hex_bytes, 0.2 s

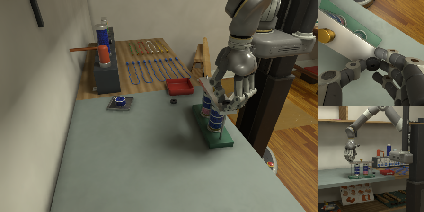R 217 354 554, 0 100 0, 62 0 -78, 25, tips 0 -21 175, 30 15 175, 0 27 179, -30 15 176. Base. Camera 548, -1 56 83, 100 1 0

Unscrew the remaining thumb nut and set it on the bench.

7F68067FA80B7F72C6EF1800800800800800800800800800800800800800800800
